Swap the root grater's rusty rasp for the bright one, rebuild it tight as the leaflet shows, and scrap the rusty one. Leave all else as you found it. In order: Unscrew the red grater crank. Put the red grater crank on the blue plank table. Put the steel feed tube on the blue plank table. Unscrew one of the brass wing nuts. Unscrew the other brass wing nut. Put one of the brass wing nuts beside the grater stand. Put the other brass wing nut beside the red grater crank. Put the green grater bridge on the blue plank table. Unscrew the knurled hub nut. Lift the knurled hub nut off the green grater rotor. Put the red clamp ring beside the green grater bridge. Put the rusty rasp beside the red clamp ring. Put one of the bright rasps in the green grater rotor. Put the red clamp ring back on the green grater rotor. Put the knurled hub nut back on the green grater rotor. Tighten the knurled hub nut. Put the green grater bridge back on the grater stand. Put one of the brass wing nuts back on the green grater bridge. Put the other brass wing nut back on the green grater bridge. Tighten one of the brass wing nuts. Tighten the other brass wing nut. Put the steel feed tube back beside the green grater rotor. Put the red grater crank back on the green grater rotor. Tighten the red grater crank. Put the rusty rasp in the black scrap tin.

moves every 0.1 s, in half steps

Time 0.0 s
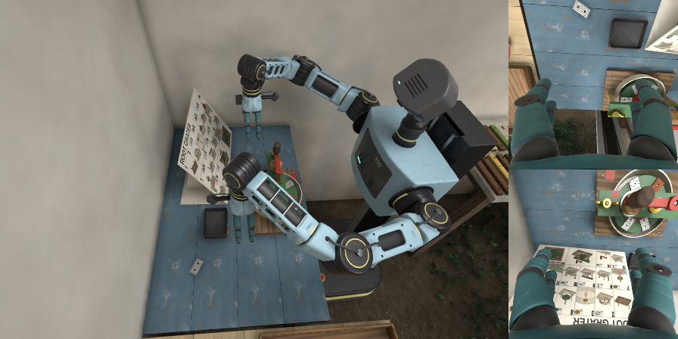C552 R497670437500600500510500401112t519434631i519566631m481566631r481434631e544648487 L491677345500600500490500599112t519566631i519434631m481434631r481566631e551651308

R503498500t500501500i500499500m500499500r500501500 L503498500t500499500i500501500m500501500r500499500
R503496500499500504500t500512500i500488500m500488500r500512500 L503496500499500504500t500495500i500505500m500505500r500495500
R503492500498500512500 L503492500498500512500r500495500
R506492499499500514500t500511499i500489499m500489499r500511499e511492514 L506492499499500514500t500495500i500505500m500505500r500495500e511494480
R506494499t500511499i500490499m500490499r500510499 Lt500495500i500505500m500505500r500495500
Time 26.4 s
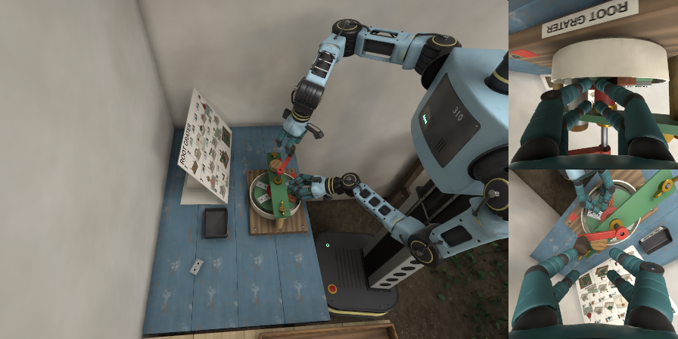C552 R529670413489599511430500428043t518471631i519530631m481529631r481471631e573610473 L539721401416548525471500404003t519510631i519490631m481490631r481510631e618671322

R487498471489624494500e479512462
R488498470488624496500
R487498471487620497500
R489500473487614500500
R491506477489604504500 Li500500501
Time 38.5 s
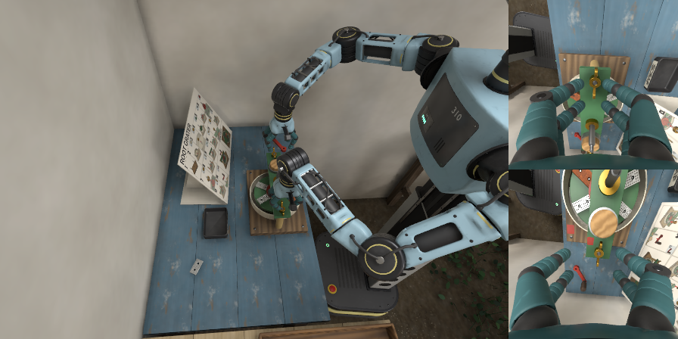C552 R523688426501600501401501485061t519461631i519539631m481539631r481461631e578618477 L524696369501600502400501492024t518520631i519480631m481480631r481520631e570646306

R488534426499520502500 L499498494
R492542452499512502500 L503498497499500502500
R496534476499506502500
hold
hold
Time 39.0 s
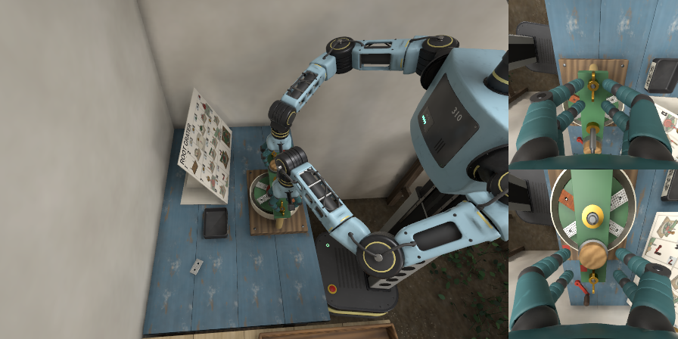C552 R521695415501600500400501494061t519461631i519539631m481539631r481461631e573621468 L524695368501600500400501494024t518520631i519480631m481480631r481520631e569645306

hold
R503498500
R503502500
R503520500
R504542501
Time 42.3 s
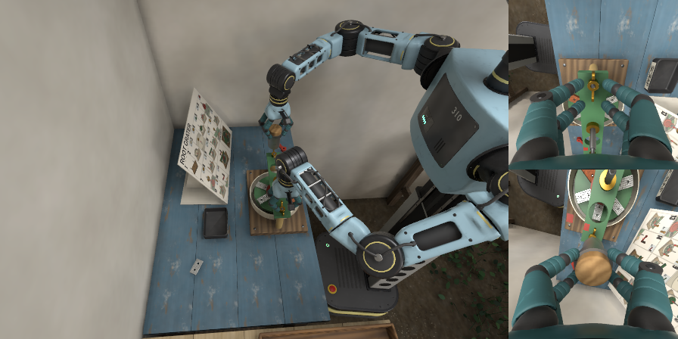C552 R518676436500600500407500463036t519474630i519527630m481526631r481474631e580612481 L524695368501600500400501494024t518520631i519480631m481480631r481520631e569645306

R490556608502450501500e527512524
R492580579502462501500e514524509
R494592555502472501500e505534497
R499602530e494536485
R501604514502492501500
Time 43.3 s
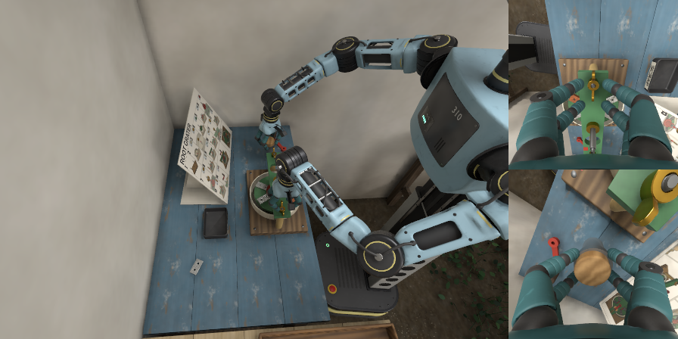C552 R516716454500600500422500438036t519474630i519527630m481526631r481474631e582627477 L524695368501600500400501494024t518520631i519480631m481480631r481520631e569646307

R504562495t499517495i501472489m501472489r501528489
R504534495t500506499i500490498m500490498r500510498
Rt500499500i500501500m500501500r500499500
Rt500497500i500503500m500503500r500497500
Rt500496500i500504500m500504500r500496500
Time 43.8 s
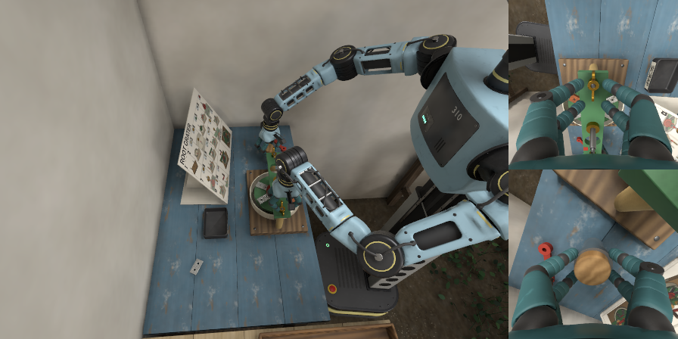C552 R516724454500600500422500438041t520472630i519529631m481529631r481471631e581631473 L524695368501600500400501494024t518520631i519480631m481480631r481520631e570646307

Rt499489500i500511500m500511500r500489500 L501500498
Rt499487501i500512500m500512500r500487500
Rt499493501i500507500m500508500r500492500
Rm500502500r500497500
Rr500501500
Rr500501500
hold
R501498498
hold
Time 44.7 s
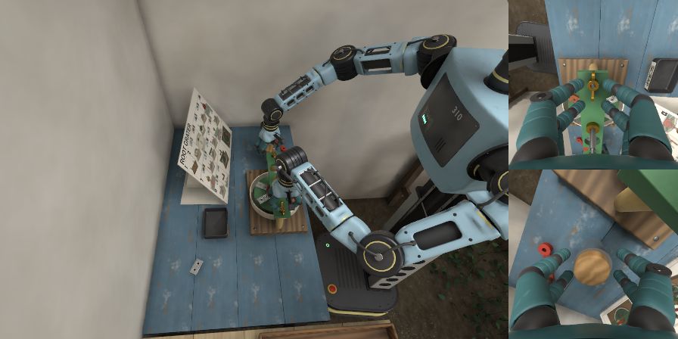C552 R516724454500600500422500438063t518461631i519540631m481539631r481461631e581631473 L524696368501600500400501494024t518520631i519480631m481480631r481520631e569646307

hold
hold
R503468497
R503438497e501468524
R504410495500502500500e505456535
R505400491501506498500e505452532
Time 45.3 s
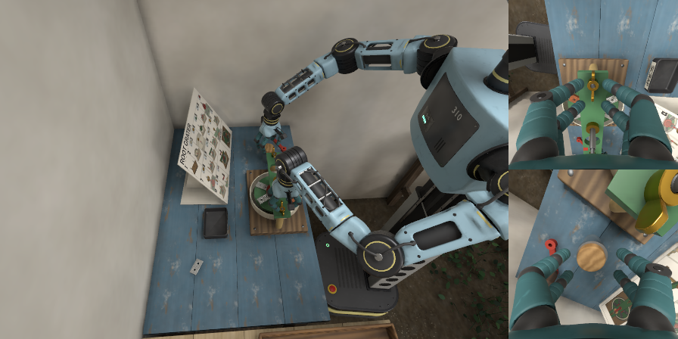C552 R516714454499600500421499438063t518461631i519540631m481539631r481461631e582627477 L524696368501600500400501494024t518520631i519480631m481480631r481520631e569646307

R506392479500516497500e504454527
R508392462500528497500t500506500i500494500m500494500r500506500e500458518
R513410430498552499500t500512500i500488500m500488500r500512500e492470504
R517436403498574499500t500512500i500488500m500488500r500512500
R520468393498582499500t500512500i500488500m500488500r500512500
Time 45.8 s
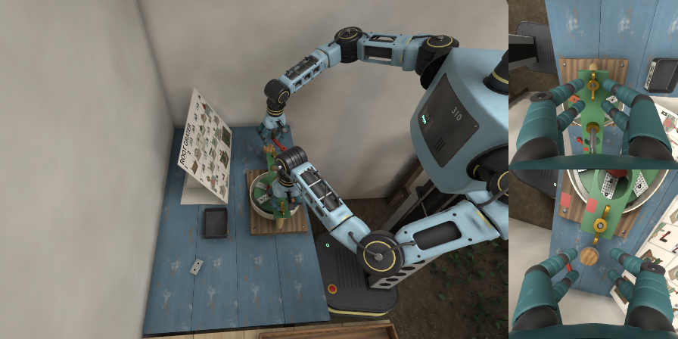C552 R518695441499600500405499468041t518472631i519529631m481529631r481471631e582619481 L524696368501600500400501494024t518520631i519480631m481480631r481520631e569646307

R519490404500574497500t500505500i500489500m500490500r500510500
R513500436501548498500t500506500i500495500m500495500r500505500
R508502468500524500500i500496500m500496500r500504500
R505500491t500508498i500491498m500490497r500510497
Rt500501500i500498500m500498500r500502500
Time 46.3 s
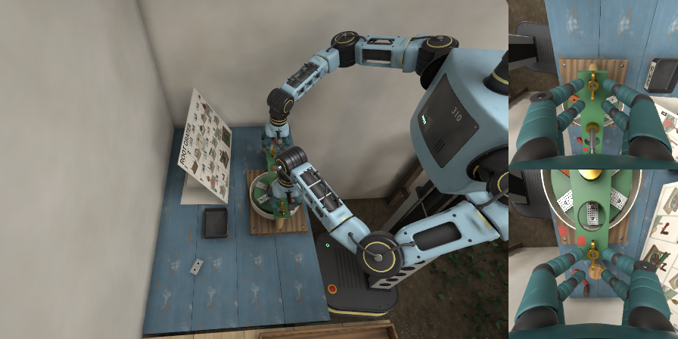C552 R520695431500600500400500496020t518482630i519518630m481518630r481482630e579621477 L524696368501600500400501494024t518520631i519480631m481480631r481520631e569646307

hold
R503502500 L503502500
R501516498 L503516500
R501532498 L504530498
R501536498 L504536498500500503500
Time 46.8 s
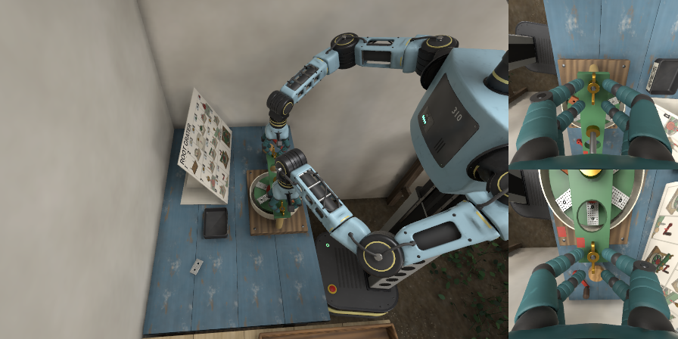C552 R520699431500600500400500495024t518480631i519520631m481519631r481480631e578622476 L524699368501600500400501494024t518520631i519480631m481480631r481520631e570646307

R501532498500494500500 L503530500500494503500
R503520500500468500500 L503518500500468503500
R503508500499434502500e494496495 L503508500500434500500
R503500500499402502500 L503502500500402500500
R503498500500382500500 L503498500500382500500
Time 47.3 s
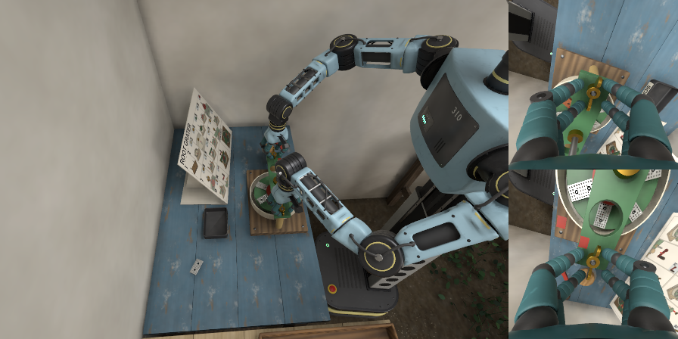C552 R520702431500600500410500456024t518480631i519520631m481520631r481480631e578622475 L524702368500600500411500455024t518520631i519480631m481480631r481520631e572649308

R501498498500374500500 L501500498500374500500
R501498498500370500500 L501498498500370500500
R501498498500370500500e494490495 L503500497500370500500
R504498498499368502500 L504498498499370502500
R501498498500368503500 L504500498499370502500t501499499
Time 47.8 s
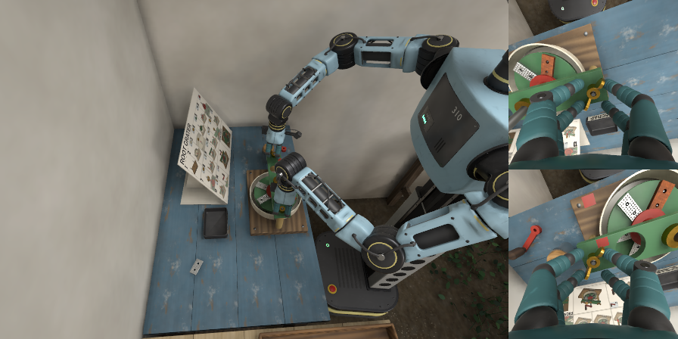C552 R520702431500600499486499401025t518480631i519521631m481520631r481479631e577621475 L524702368500600500487500401025t518521631i519480631m481479631r481520631e577654313

R503500500502370501500 L503498500500370500500
R503498500502378501500 L503500500500378500500
R504496498500396500500t500494500i500505500m500506500r500495500e494494495 L503498500500394500500t500506500i500494500m500495500r500506500
R503488500500446500500t500487500i500514500m500513500r500487500 L503488500499446502500t500514500i500487500m500487500r500513500
R503478500500498500500i500516500r500485499 L503476500499498502500t500515500m500487500
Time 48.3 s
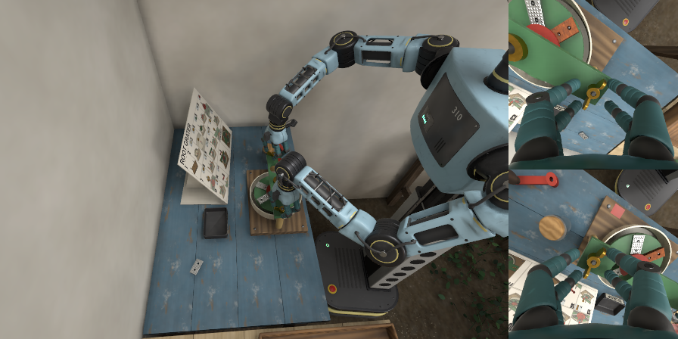C552 R520701431500600500555500416041t518471631i519529631m481527631r481472631e577620475 L524701368500600500556500417041t519530631i519472631m481472632r481528631e581658318

R503468500500522500500i500511500r500490500 L501468498499522502500t500509500
R501466498499518502500i500503500m500504500r500497500 L501466496500520503500t500502500m500497500
R496472512494514513500i500499500 L501474483496520512500t500498500
R488482527487514525500i500498500 L501482470490530525500
R485488537484518536500i500498500r500501500 L500490459484538536500
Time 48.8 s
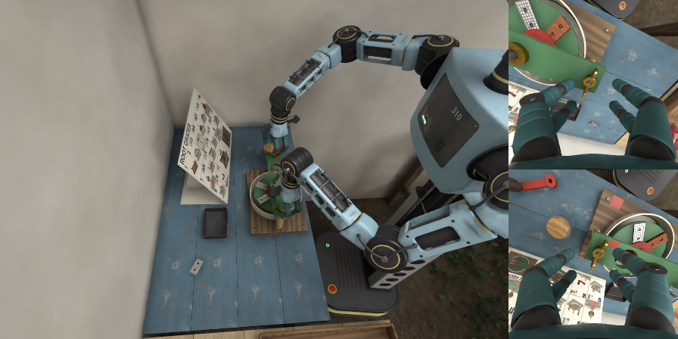C552 R518696434491599495542500409051t518467631i519534631m481533631r481466631e580618480 L523696365491599497539501408050t519534631i519467631m481467631r481533631e580657314

R484490541484520539500 L500492453484544541500
R484492541484522541500 L499494450487544544500
R481494542484522541500 L498496449490546544500
R483494540486520543500 L498496449494544542500
R484496536488518540500 L498496455497540539500
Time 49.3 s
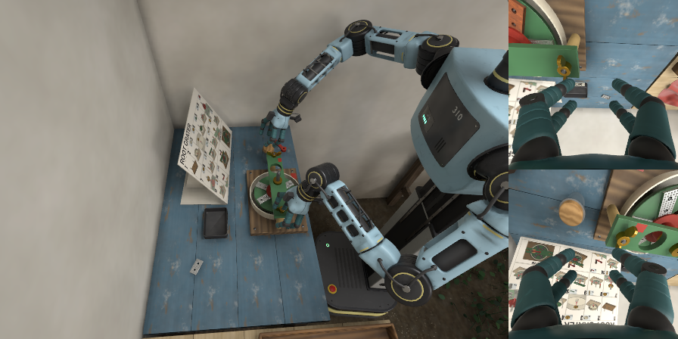C552 R513694443460591489528500404050t518467631i519533631m481533631r481467631e593618490 L522694355458591498506500400050t519533631i519467631m481467631r481533631e587658296

R491504524493512528500 L501506470498528527500
R497516510496506515500e509504505 L503516487
R503528497 L502528501
R502532491 L499532507
R498524490 L504524508
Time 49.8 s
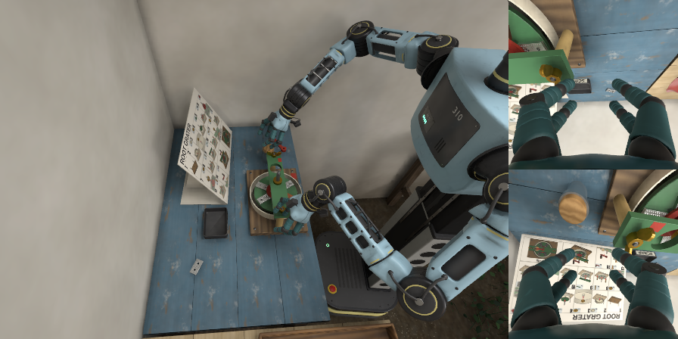C552 R512699444452587488524500403050t518467631i519533631m481533631r481467631e596619492 L521699353450587501497500400050t519533631i519467631m481467631r481533631e591657289

R491510492 L512510507
R479500488 L524500512
R472498477 L529498521
R474498466 L526500537
R485498455 L519500549
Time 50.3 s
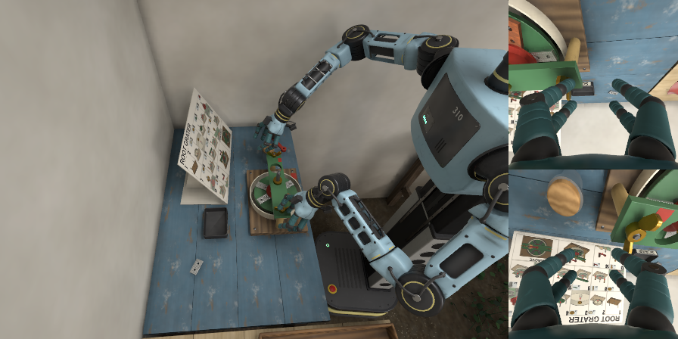C552 R507700440452587488524500403049t518467631i519532631m481533631r481467631e591621489 L526699358450586501497500400049t519533631i519468631m481467631r481533631e592659291

R504498451 L505500553
R520498454 L491498549
R536498462i500503500 L472498537i500496501
R547498474 L460498524
R554500490i500504500 L452498505i500495501
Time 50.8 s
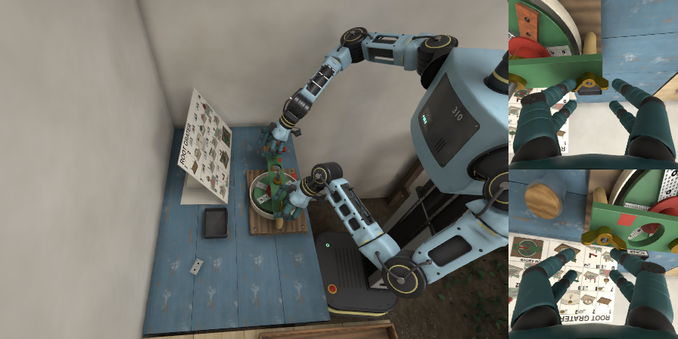C552 R513699432451587488524500403048t518467631i519531631m481533631r481467631e590622487 L521700367450587501497500400049t519533631i519468631m481467631r481533631e588660300

R556500504i500504500 L454498490
R552500519i500504500 L460496473i500497500
R544500531 L469498459
R528498541 L479498447
R509498546i500499500 L490498443i500502500
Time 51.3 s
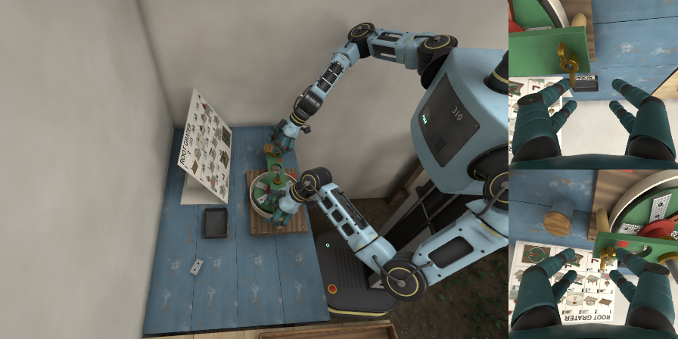C552 R522699438451586488524500403054t518467631i519537631m481533631r481467631e598621493 L514699360450587501497500400055t519533631i519462631m481467631r481533631e586658298

R486498545 L509498445i500503500
R470498540i500496500 L527498455i500505500
R463498526i500495500 L538500472
R461498512i500494500e476496488 L540500486i500506500
R470498502i500493500 L534502497i500506500
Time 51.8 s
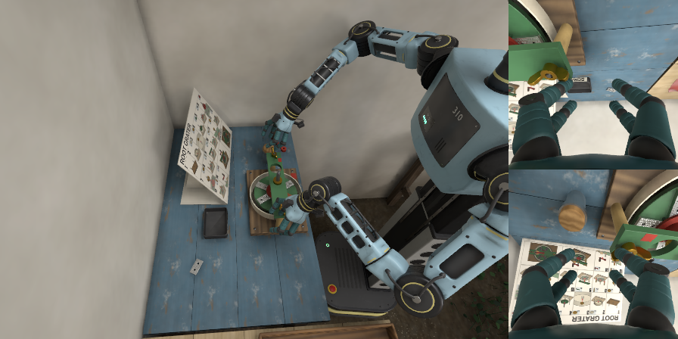C552 R515699444452587488524500403053t518467631i519536631m481533631r481467631e598620493 L519699353450586502497500400052t519533631i519465631m481467631r481533631e590657290

R477498497i500493500 L524502502i500506499
R488498496i500495500
hold
hold
hold
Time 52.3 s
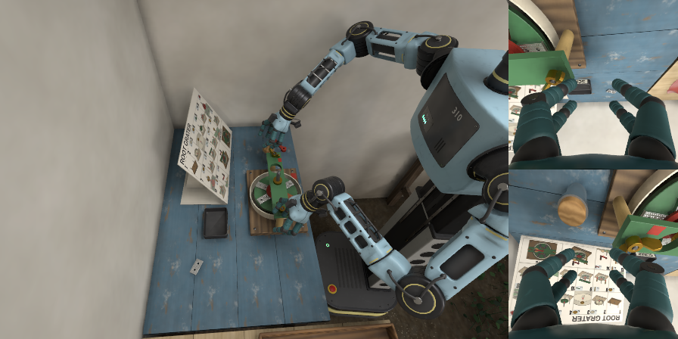C552 R513699444452587488524500403047t518467631i519530631m481533631r481467631e595619492 L521699354450587501497500400047t519533631i519470630m481467631r481533631e592658290

R495498496 L508498499i500499500
R487498494i500501500 L516498503
R475498487i500502500 L524498512i500498501
R469498478 L528500523i500497501
R472498464i500503500 L528500538i500496501
